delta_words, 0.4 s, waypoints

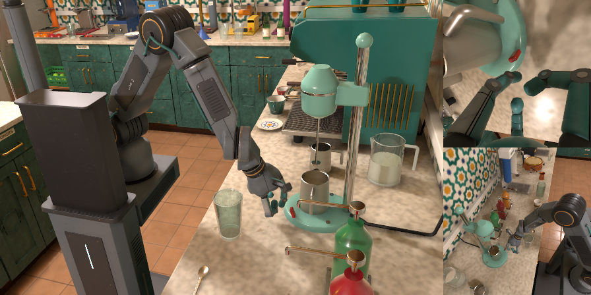R 115 658 863, 43 88 18, -88 46 -15, 10, tips 0 0 147, 17 10 109, -16 10 109. Camera 1596, -3 48 88, 100 7 0

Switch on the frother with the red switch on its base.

R right 22 down 11 near 9 open 1t500500500i500500501m501499500
